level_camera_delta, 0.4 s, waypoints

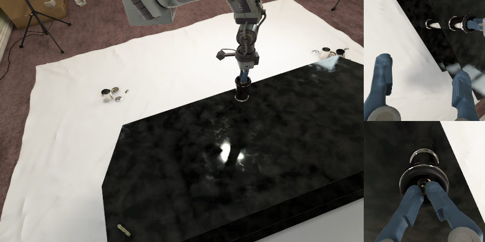R 157 601 686, 0 100 0, -5 0 100, 4. L 162 426 925, 12 91 -38, -49 -28 -83, 72. Base. Camera 1145, -10 77 63, 99 12 0

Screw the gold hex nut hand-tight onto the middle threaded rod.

R500496500500488501503 L499500500 B500500500
